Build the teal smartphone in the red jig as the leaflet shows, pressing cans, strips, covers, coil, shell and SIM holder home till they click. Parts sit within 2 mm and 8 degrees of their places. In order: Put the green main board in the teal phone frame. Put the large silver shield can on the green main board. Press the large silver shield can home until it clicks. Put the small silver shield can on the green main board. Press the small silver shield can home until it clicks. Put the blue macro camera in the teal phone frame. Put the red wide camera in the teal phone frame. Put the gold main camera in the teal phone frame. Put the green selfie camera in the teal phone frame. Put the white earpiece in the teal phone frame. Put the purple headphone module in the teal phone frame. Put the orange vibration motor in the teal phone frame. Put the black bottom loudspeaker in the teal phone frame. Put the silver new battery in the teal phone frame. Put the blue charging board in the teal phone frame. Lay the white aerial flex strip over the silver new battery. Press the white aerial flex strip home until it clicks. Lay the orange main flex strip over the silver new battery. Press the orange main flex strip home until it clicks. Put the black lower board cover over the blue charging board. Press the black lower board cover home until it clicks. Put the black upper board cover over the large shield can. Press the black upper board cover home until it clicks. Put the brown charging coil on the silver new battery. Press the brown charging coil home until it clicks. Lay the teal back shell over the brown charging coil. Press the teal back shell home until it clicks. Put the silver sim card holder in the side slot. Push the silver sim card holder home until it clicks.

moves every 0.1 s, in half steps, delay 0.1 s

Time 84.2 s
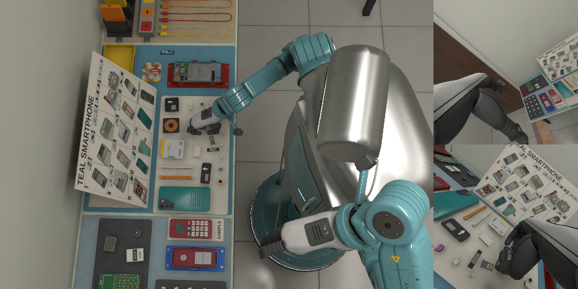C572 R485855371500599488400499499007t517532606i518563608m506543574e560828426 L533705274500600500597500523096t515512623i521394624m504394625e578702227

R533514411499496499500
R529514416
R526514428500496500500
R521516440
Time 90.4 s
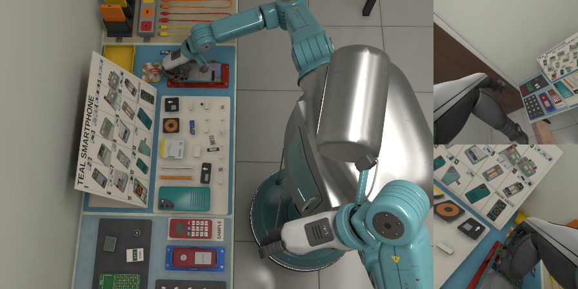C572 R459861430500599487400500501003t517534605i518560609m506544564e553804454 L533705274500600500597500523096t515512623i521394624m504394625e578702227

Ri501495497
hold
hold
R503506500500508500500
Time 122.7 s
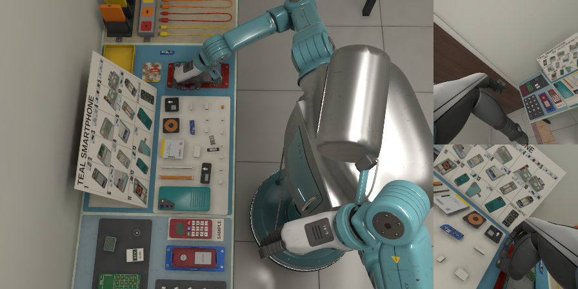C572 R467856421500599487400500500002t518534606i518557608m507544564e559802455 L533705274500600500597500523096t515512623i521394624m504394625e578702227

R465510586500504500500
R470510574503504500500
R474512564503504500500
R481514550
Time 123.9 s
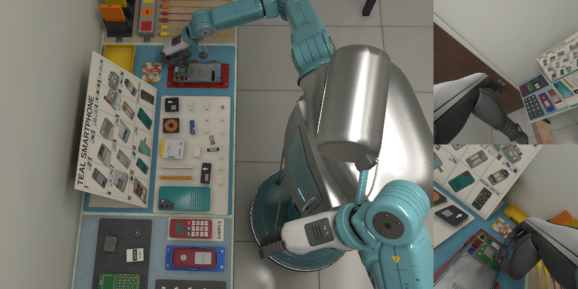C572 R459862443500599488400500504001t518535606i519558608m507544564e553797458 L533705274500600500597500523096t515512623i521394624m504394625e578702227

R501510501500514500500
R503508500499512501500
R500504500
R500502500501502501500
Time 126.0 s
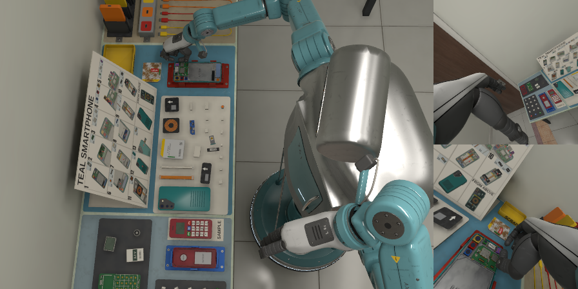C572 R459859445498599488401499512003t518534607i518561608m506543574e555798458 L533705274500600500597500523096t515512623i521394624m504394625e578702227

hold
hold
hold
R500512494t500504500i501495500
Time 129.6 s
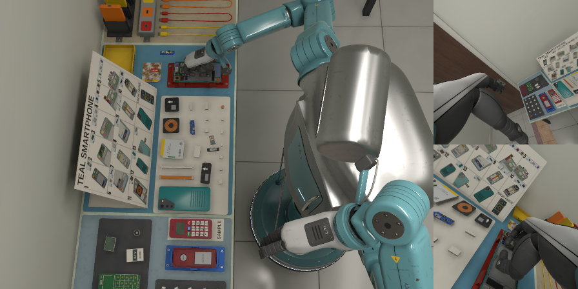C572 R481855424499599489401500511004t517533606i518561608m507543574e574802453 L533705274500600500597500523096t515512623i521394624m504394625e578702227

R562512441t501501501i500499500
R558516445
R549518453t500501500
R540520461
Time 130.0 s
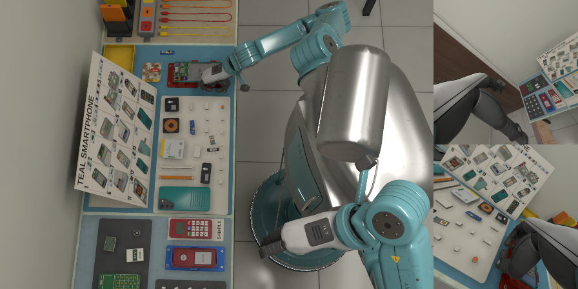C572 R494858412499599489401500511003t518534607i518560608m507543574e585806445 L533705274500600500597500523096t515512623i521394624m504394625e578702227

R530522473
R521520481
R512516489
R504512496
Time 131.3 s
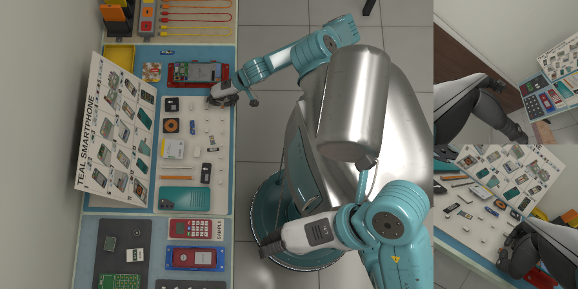C572 R498867405499599488401500510003t518534606i518560608m507543574e589811438 L533705274500600500597500523096t515512623i521394624m504394625e578702227

R499510499
hold
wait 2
Rt500504500i500495500
hold
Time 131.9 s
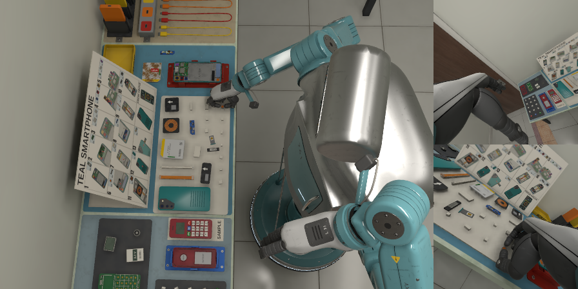C572 R498868405499599488401500510002t518534606i518560608m507543574e589811438 L533705274500600500597500523096t515512623i521394624m504394625e578702227

Ri501495500
Rt500498500i500499499
Rt501501498i501497497m500500498
Ri501497497m500500497
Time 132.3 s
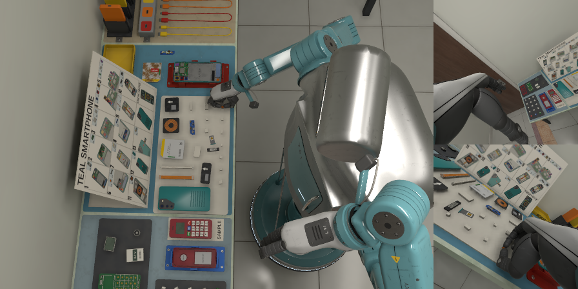C572 R498868405499599488401500510000t517535607i519556608m507543574e589811438 L533705274500600500597500523096t515512623i521394624m504394625e578702227

R500498500t500504498i500497499m500500497
R500496500m500500497
R500490500i500497499m500500497
R500480500i501496498m500500497
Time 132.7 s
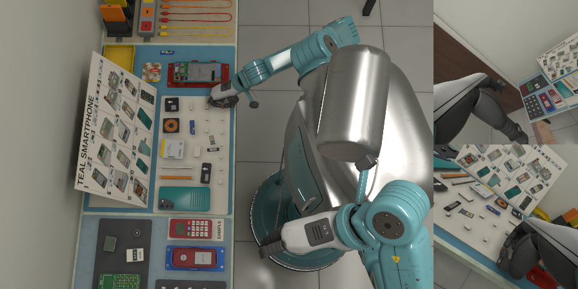C572 R498867405499599488401500510000t517535606i518556608m507543570e589811438 L533705274500600500597500523096t515512623i521394624m504394625e578702227

R501476499m500500497
R501482499
R500490500m500500497
hold
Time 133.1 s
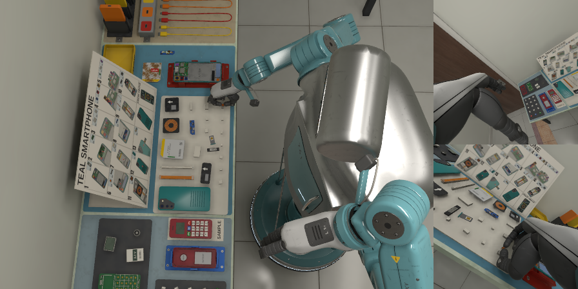C572 R498863405499599488401500510000t517535606i519556608m507543567e589810439 L533705274500600500597500523096t515512623i521394624m504394625e578702227

hold
hold
R500490506
R498480513
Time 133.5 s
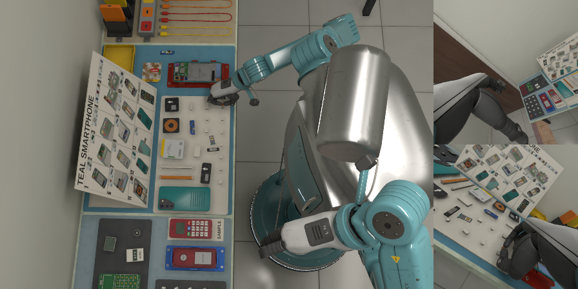C572 R498862405499599488401500510000t517535606i519556608m507543565e589809440 L533705274500600500597500523096t515512623i521394624m504394625e578702227

R494474529
R491476546e490460542
R489484562500498500500e492452545
R485492570
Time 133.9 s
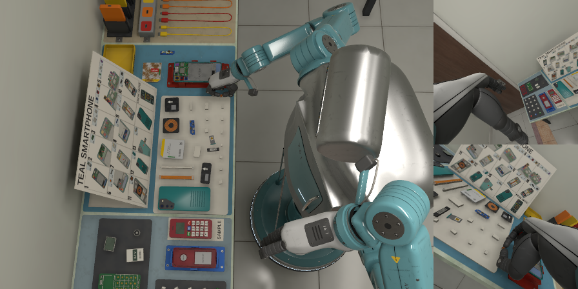C572 R496858414499599488400500510000t517535606i519556608m507543565e588802447 L533705274500600500597500523096t515512623i521394624m504394625e578702227

R485500567
R489508556
R492516542
R496520528
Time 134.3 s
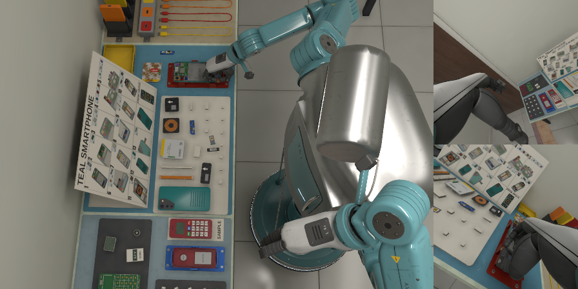C572 R494859427499599488400500510000t517535606i519556608m507543565e587796452 L533705274500600500597500523096t515512623i521394624m504394625e578702227

R498518515
R500512506
hold
R499502499
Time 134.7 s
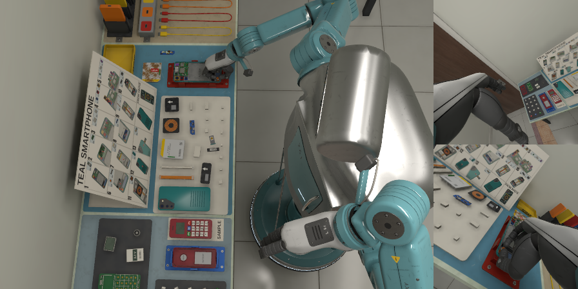C572 R494862429499599488400500510000t517535606i519556608m507543565e586796452 L533705274500600500597500523096t515512623i521394624m504394625e578702227

hold
R500500500
hold
R500504500
R501508501
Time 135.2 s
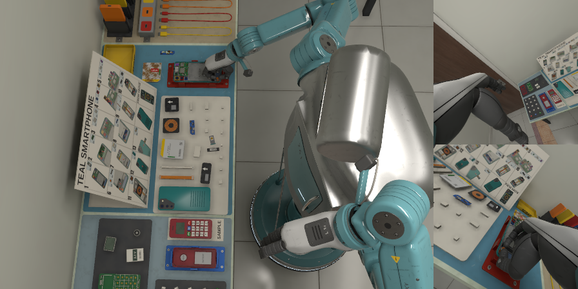C572 R494862429499599488400500510000t517535606i519556608m507543565e586796452 L533705274500600500597500523096t515512623i521394624m504394625e578702227

R501508501
hold
hold
hold
Rt500502499i500498499m500501500
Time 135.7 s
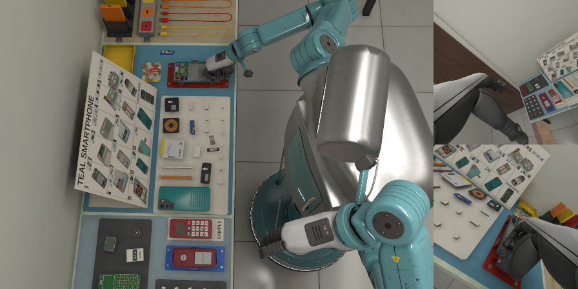C572 R494863429499599488400500510000t517535606i519556608m507543565e586797452 L533705274500600500597500523096t515512623i521394624m504394625e578702227

Rt500501500i500499500m500500501
Rt500499500i500501500m500499500
Rt500498500i500502500m500499500
hold
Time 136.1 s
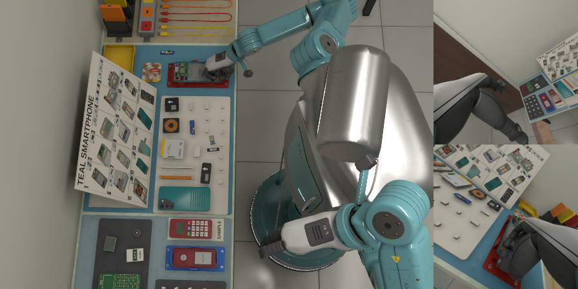C572 R494863429499599488400500510000t517535606i519557608m507543565e586797452 L533705274500600500597500523096t515512623i521394624m504394625e578702227

Rt500499500i500503500m500500504
R500498500t500501500m500500506
R500494500m500500506
R500488503m499501505
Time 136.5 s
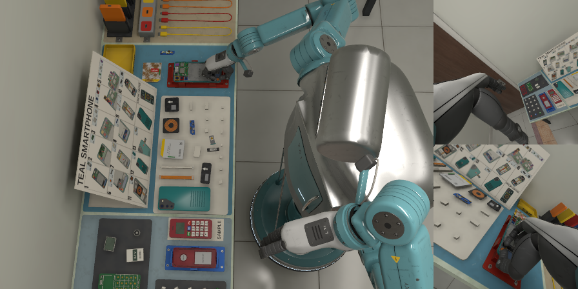C572 R494863429499599488400500510002t517534606i519560608m507543571e586796452 L533705274500600500597500523096t515512623i521394624m504394625e578702227

R500480508
R499480511i499499499
R501486510m500500501
hold
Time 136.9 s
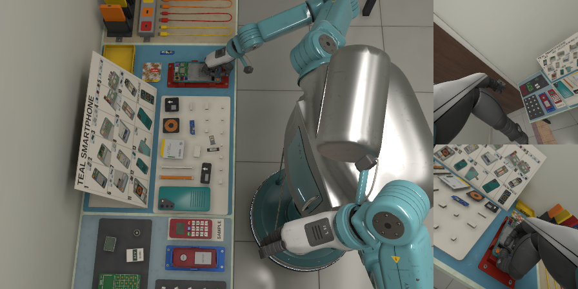C572 R494859431499599488400500510002t517535606i518560608m506543573e587793453 L533705274500600500597500523096t515512623i521394624m504394625e578702227

hold
R500500500
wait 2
Re503512492
Re516538470
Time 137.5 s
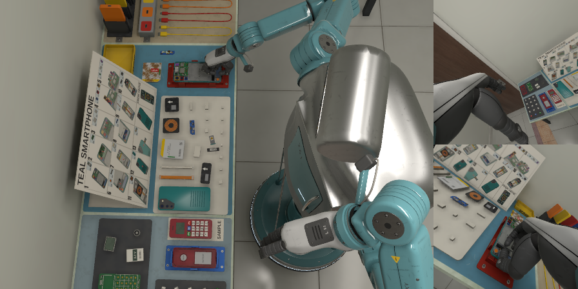C572 R494859431499599488400500510002t517535606i518559608m506543574e587794453 L533705274500600500597500523096t515512623i521394624m504394625e578702227

R499498501e519560450
Re517566441
R501500501501500499500e510566437
Re505566431
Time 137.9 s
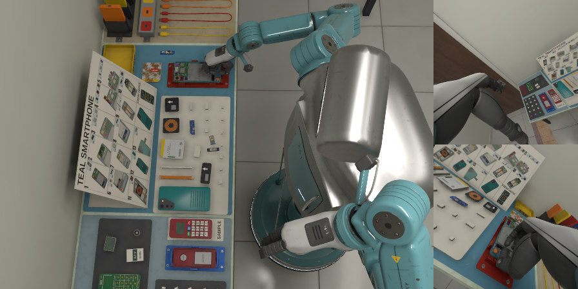C572 R494859431499599488400500510002t517535606i518559608m506543574e591807441 L533705274500600500597500523096t515512623i521394624m504394625e578702227

R500500500e498564426
Re494548443
hold
hold
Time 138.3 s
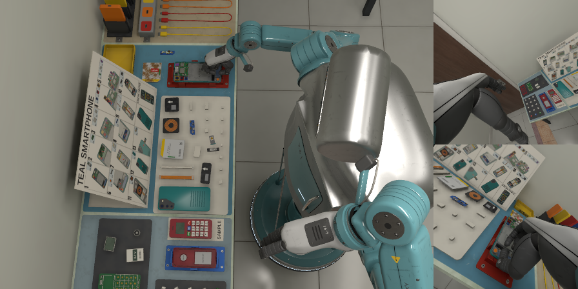C572 R494859431499599488400500510002t517535606i518559608m506543574e590817430 L533705274500600500597500523096t515512623i521394624m504394625e578702227

hold
R499492493500492500500t500499500i500501500
R498484483500484500500
R496482466499472499500
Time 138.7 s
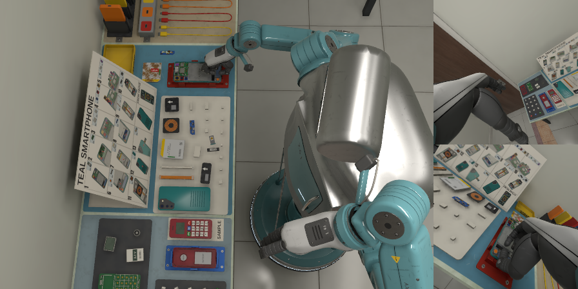C572 R494857430500599488400500504003t517534606i518560608m506543574e589816432 L533705274500600500597500523096t515512623i521394624m504394625e578702227

R495484447500460497500
R495488429500448497500
R493494415500440497500
R490498409500436497500
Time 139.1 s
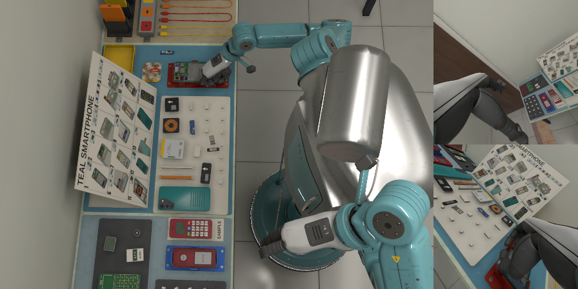C572 R493854415506599490405502468003t517534606i518560608m506543574e582812441 L533705274500600500597500523096t515512623i521394624m504394625e578702227

R489502407500434497500e425496533
R492506408500434497500e415502523
R492508408500434497500e409504515
R493510409500434497500e402506505
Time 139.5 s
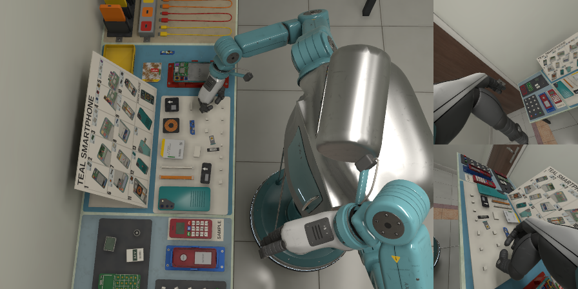C572 R491856396512599495432505427003t517534606i518560608m506543574e565812446 L533705274500600500597500523096t515512623i521394624m504394625e578702227

R492512410500436497500e400512488
R491514416501440499500e408518473
R492516423500444500500
R495518432500452500500
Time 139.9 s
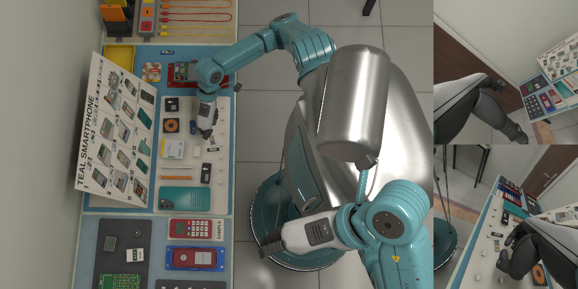C572 R489859378513599502471506405003t517534606i518560608m506543574e545815442 L533705274500600500597500523096t515512623i521394624m504394625e578702227

R494520443500458500500
R496520457500466500500
R499518472500476500500
R499514484500486500500
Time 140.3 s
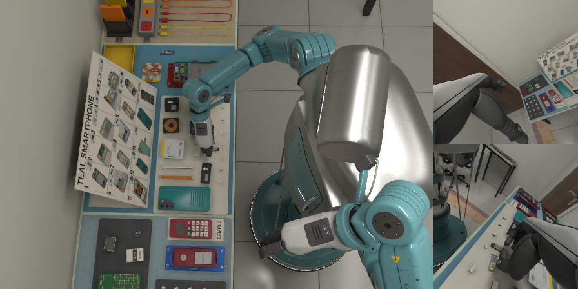C572 R488863368512599506496507400003t517534606i518560608m506543574e535818434 L533705274500600500597500523096t515512623i521394624m504394625e578702227

R499512493500492500500
R499506499500496500500
hold
hold
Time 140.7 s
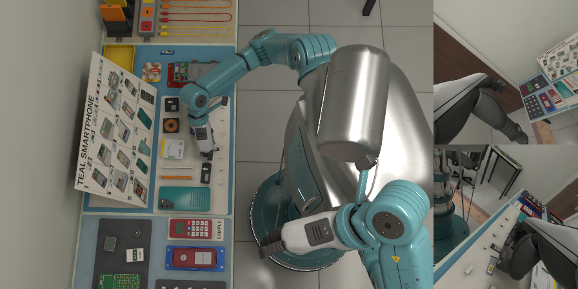C572 R488864367512599507500507400003t517534606i518560608m506543574e534819433 L533705274500600500597500523096t515512623i521394624m504394625e578702227

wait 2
R506510497497500500500
R510518496494500500500
R511522498492502500500
R507522499492502500500
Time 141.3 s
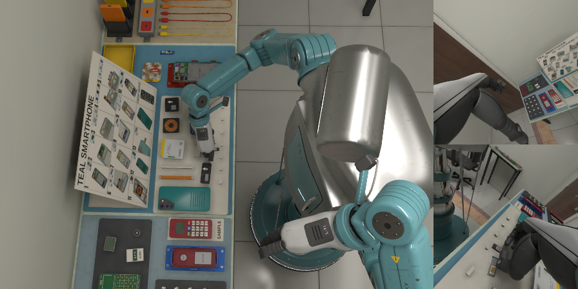C572 R489867367512599504500504400003t517534606i518560608m506543574e536820433 L533705274500600500597500523096t515512623i521394624m504394625e578702227

R504518499
R501510499497500500500
hold
hold
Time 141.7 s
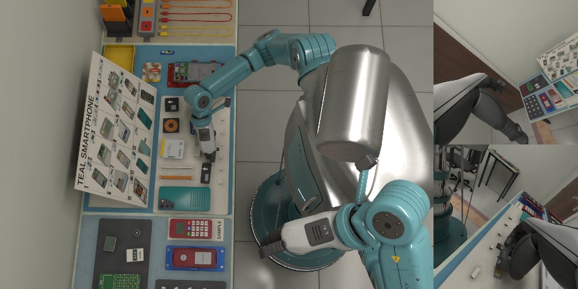C572 R490870366512599500499500400003t517534606i518560608m506543574e538820433 L533705274500600500597500523096t515512623i521394624m504394625e578702227

hold
Rt500505500i500495500
hold
Ri500495500
Rt500499499i500499499
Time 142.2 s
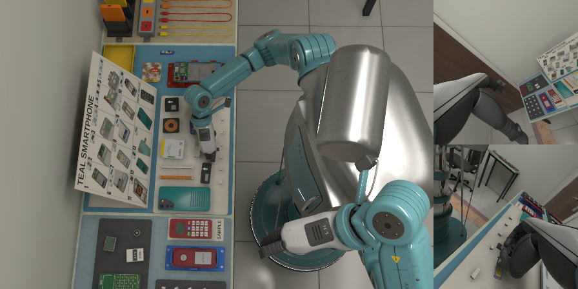C572 R490870366512599500499500400000t517536607i518558609m506543574e538820433 L533705274500600500597500523096t515512623i521394624m504394625e578702227

Rt501501498i501497498m500500498
Rt501502497i501496497m500500497
R500498500t501503498m500500497
R500496500m500500497
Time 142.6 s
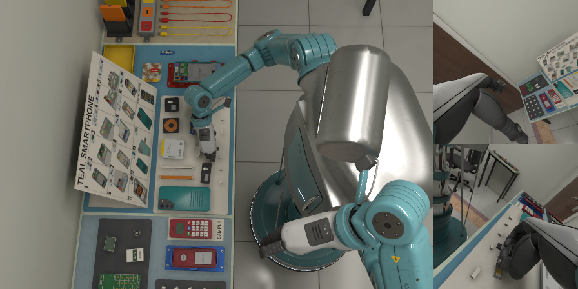C572 R490870366512599500499500400000t518535606i519557608m506543571e538820433 L533705274500600500597500523096t515512623i521394624m504394625e578702227

R500490500i500497499m500500497
R500480500m500500497
R500476500m500500497
R500482500
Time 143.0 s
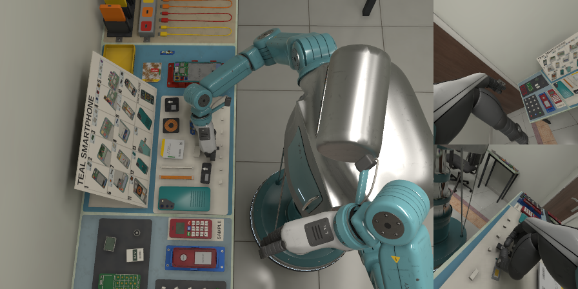C572 R490866366512599500499500400000t518535606i518557608m506543567e537819434 L533705274500600500597500523096t515512623i521394624m504394625e578702227

R500490500t500504499m500501498
hold
hold
hold
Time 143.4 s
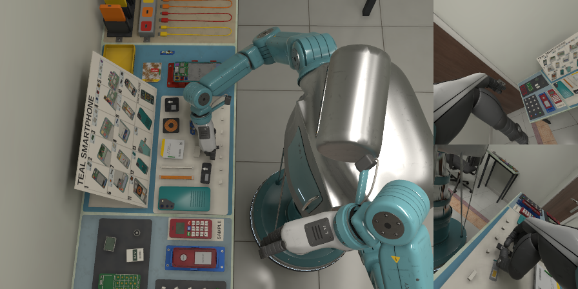C572 R490865366512599500499500400000t518535606i518557608m506544565e537819434 L533705274500600500597500523096t515512623i521394624m504394625e578702227

R500490506500508500500
R499480514499516499500
R500478533499528499500
R499478552499538501500e552484539
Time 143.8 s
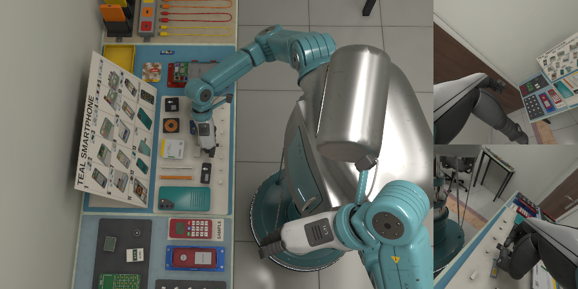C572 R490862370513599498488500401000t518535606i518557608m506544565e540818438 L533705274500600500597500523096t515512623i521394624m504394625e578702227

R501480572499550501500e573478547
R500482586497558500500e584472548
R500484592497562500500e590472537
R498488593499562501500e591478520
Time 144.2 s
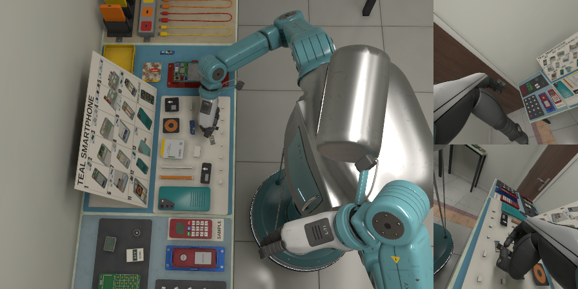C572 R490857387511599491449498414000t518535606i518557608m506544565e558812447 L533705274500600500597500523096t515512623i521394624m504394625e578702227

R499492591499562501500e589488503
R500496592500562500500e585494490
R500500595500562500500
R500502595500562503500
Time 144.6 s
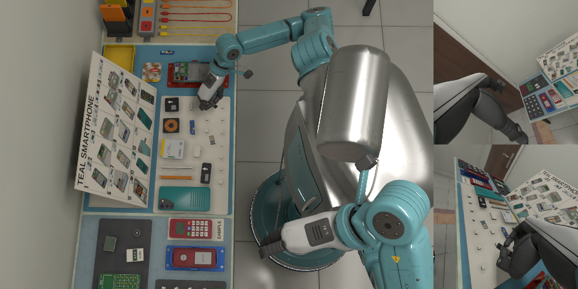C572 R490856407505599486416497446000t518535606i518557608m506544565e576810446 L533705274500600500597500523096t515512623i521394624m504394625e578702227

R500504589500560503500
R500506581501556501500
R500512568500548500500
R499514555500540500500
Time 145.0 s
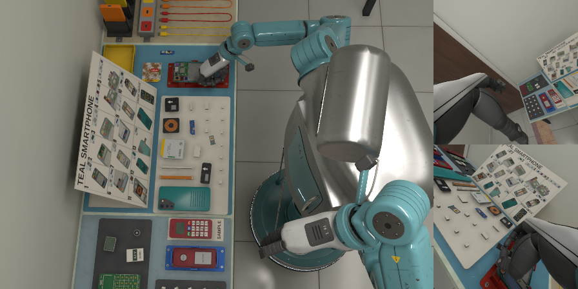C572 R490858425498599485401496484000t518535606i518557608m506544565e586812439 L533705274500600500597500523096t515512623i521394624m504394625e578702227

R498516542501530501500
R500516530501524501500
R501514516501516501500
R501510507500510500500
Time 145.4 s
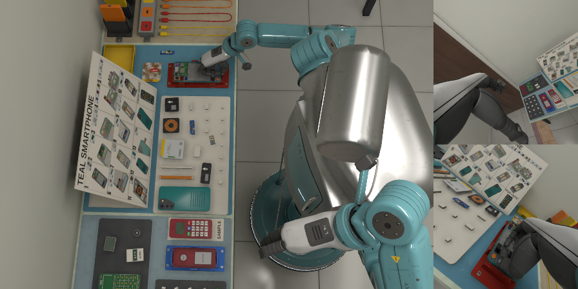C572 R490861432495599486400495503000t518535606i518557608m506544565e588815434 L533705274500600500597500523096t515512623i521394624m504394625e578702227

R500506503500504500500
hold
hold
hold
R500508497501502499500
